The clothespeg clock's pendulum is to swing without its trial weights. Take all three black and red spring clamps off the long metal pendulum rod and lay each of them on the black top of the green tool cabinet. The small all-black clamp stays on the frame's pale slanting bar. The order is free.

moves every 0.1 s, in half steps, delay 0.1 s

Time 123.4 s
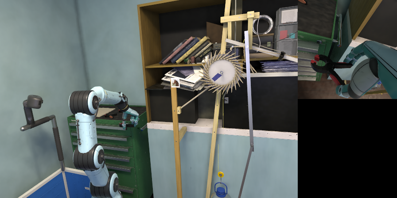C513 R453631615485599507569505572065t518510648i528590649m507596649r488551567l474549561e423553479

R473460637504476500500
R479460639504478500500
R483460639504478500500
R489458638506478499500
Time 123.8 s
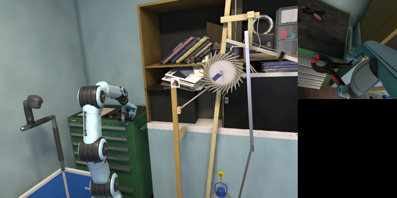C513 R449624637484599506559504581065t518510648i528590649m507596649r488551567l474549561e427551498

R495460640506478499500
R499464640506478499500
R502480640504478500500
R505506637504480500500
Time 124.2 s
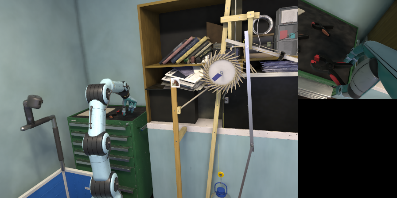C513 R448618660485599506548502588065t518510648i528590649m507596649r488551567l474549561e430552517

R506542622504486500500
R505572603
R504582574
R501578551
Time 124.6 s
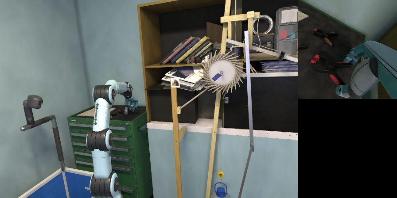C513 R449625679484599506541501591065t518510648i528590649m507596649r488551567l474549561e433557537

R502556530
R501534515
hold
hold
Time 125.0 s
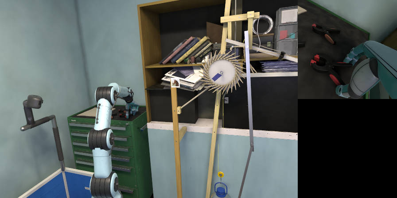C513 R449634684484599507541500591065t518510648i528590649m507596649r488551567l474549561e434560544

hold
Rt501519499i499491499m500491499
Rt500501500i500500501m500499500
Rt500501500i500500499m500499500
Ri500498499m500495499
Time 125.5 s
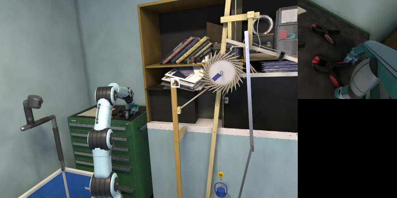C513 R449634684484598507541500591078t519502648i529594650m508603650r488551567l474549561e434560544

Rt500505500m500496499
Rt500504500i500501500m500497499
Rt500501500i500505500m499500500r500500501
Rt499500500i499514500m500504500r500500504l501498504
Rt499497500i500515500m500508500r500499505l500498504
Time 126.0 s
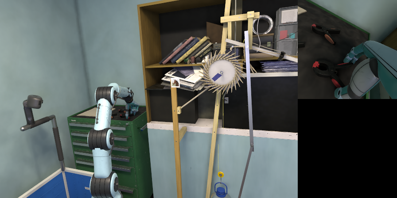C513 R449634684484598507541500591077t518503647i529593649m507603649r488551567l474549561e434560544

Rt499494501i500514500m500512500l501498507
Rt500491500i500510500m500515499r500497505
Rt500491500i500509500m500517499r500498505l501499505
Rt500495500i500507500m500510499r500498504l500500502
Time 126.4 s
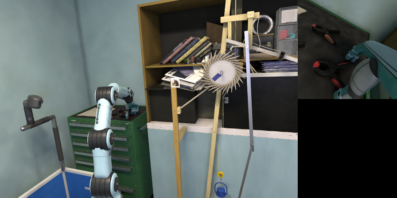C513 R449634684484598507541500591099t517497648i528612649m507615649r488549573l475547568e434560544

Rt500499500m500500501r500500503l500500502
Rm500494501r500500502
hold
Rm500497500
